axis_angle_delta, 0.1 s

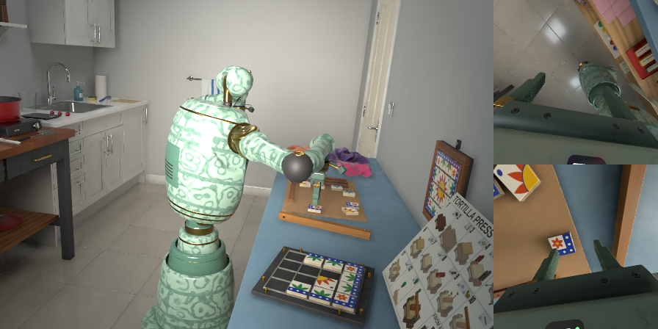R 328 -375 65, 0 -1 -100, -66 -75 1, 66. L 320 340 166, 0 0 -100, 0 -100 0, 110. Base. Camera -559 -1510 569, 44 86 -26, 90 -44 7

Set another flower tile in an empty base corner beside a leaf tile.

right position: 1.3 2.2 -0.8; rotation: 0.53 -0.22 0.82 1.2
left position: 0.0 0.0 0.0; rotation: -0.97 0.25 0.06 0.1
base: 0.0 0.0 0.0
